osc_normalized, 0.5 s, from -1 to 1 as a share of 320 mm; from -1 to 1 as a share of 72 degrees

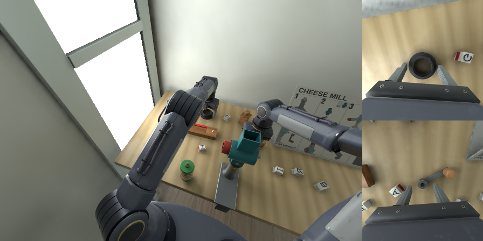R 528 -144 928, 0 0 -100, 8 -100 0, 56. L 690 98 912, 21 -5 -98, -25 -97 -1, 80. Base. Camera 49 27 1520, 63 23 -74, 35 -94 0

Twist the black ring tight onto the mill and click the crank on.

[0.000, -0.001, -0.077, 0.000, 0.002, 0.002, -0.02, 0.000, -0.002, -0.007, 0.000, 0.000, 0.000, -0.46, 0.000, 0.000, 0.000]
